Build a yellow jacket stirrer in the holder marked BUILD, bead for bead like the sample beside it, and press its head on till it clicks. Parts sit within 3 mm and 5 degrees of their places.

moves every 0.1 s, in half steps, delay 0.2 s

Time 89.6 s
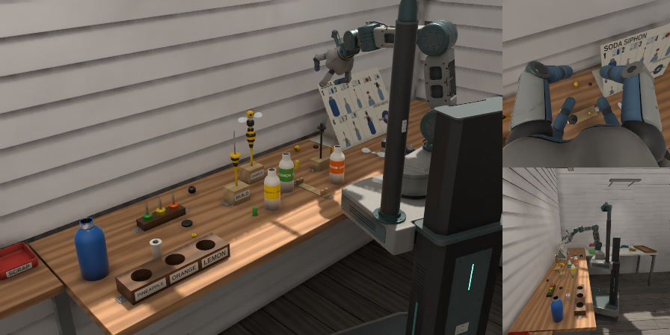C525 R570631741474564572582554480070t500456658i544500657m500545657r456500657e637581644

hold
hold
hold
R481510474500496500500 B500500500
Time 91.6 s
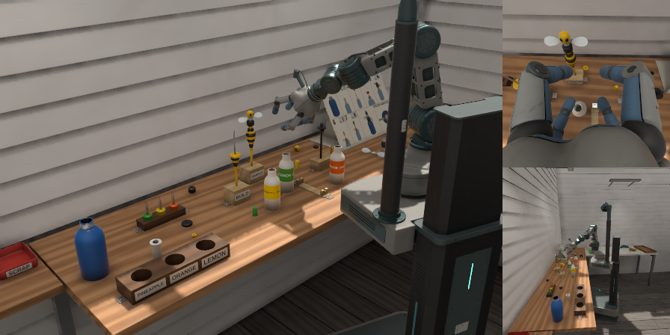C525 R526654682448564556583554515070t500456658i544500657m500545657r456500657e622582642

R436526418500478500500
R434524418500478500500
R435524420500478500500
R435524420500480500500
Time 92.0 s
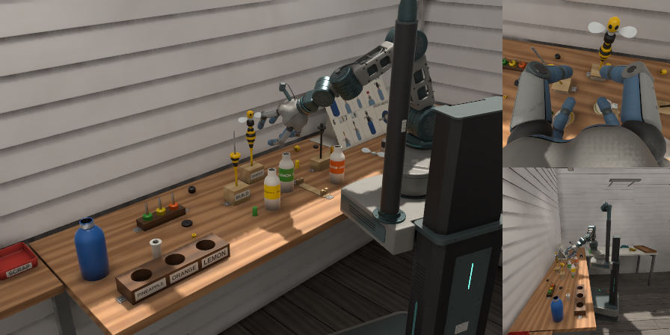C525 R512660664440564547579554528070t500456658i544500657m500545657r456500657e611585639

R433520419499480502500
R431518420499478502500
R430516422500478500500
R427512423500478500500
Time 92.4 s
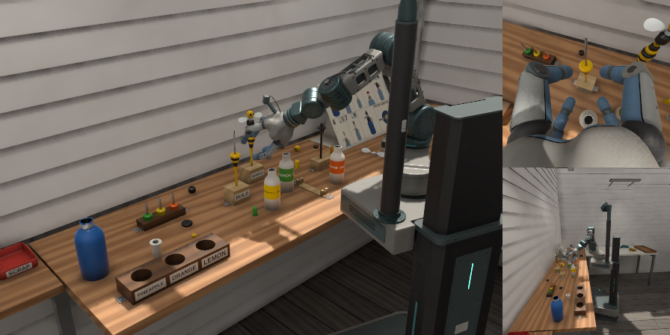C525 R498665646433564538574554540070t500456658i544500657m500545657r456500657e599588635

R424510424500478500500
R424506426499480502500
R423504428499480502500
R419506433500480500500
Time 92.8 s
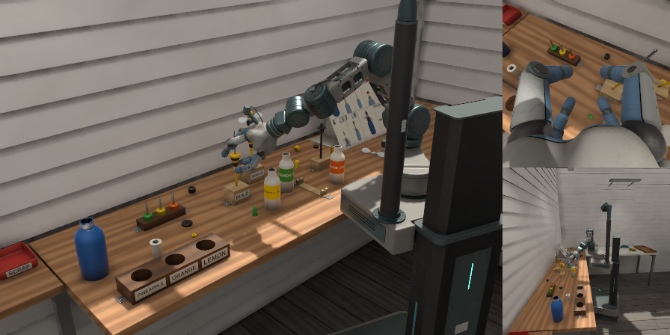C525 R482668629428564527567554551070t500456658i544500657m500545657r456500657e586593631

R416510438500482500500
R412520447499482502500
R411534460499482502500e432548489
R416552491499482502500e437558502
